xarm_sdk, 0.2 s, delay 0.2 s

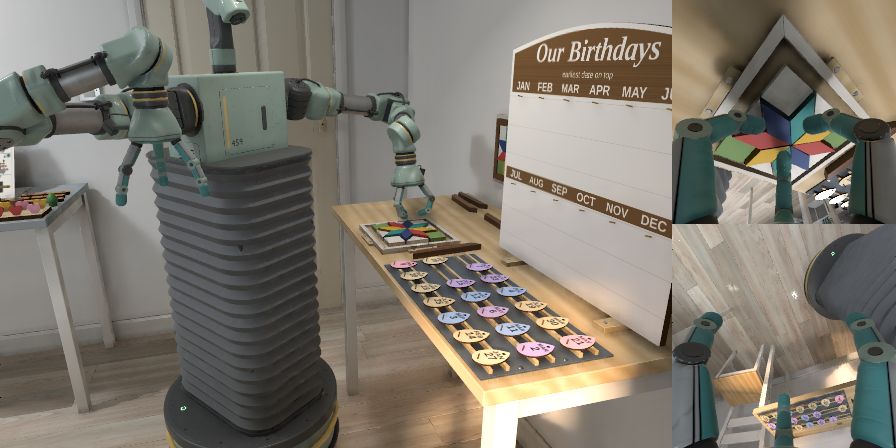R 275 -353 258, 0 0 -100, 0 100 0, 142, tips 0 -82 147, 71 41 147, -71 41 147. L 376 334 46, 15 -6 -99, 81 58 8, 45, tips 0 31 133, 26 -16 133, -26 -15 133. Base. Camera 1110 -810 468, -63 71 -31, 75 66 -4
right.set_servo_cartesian([275.2, -353.2, 258.1, 180.0, -0.1, -180.0])
right.set_gripper_position(850)
right.move_thumb(0.0, -81.8, 146.7)
right.move_index(70.7, 40.8, 146.7)
right.move_middle(-70.7, 40.8, 146.7)
left.set_servo_cartesian([376.5, 334.1, 45.8, 175.1, 7.9, 124.6])
left.set_gripper_position(270)
left.move_thumb(0.0, 30.8, 132.6)
left.move_index(26.4, -15.5, 132.9)
left.move_middle(-26.2, -15.2, 132.7)
base.move(0.0, 0.0, 0.0)

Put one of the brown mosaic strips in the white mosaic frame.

right.set_servo_cartesian([275.1, -353.1, 258.2, 179.9, -0.2, -180.0])
left.set_servo_cartesian([442.9, 401.0, 55.2, 179.4, 6.1, 150.6])
left.set_gripper_position(271)
left.move_thumb(0.0, 31.1, 132.3)
left.move_index(26.1, -15.8, 132.8)
left.move_middle(-26.4, -15.2, 132.6)
base.move(-0.1, -0.1, 0.0)
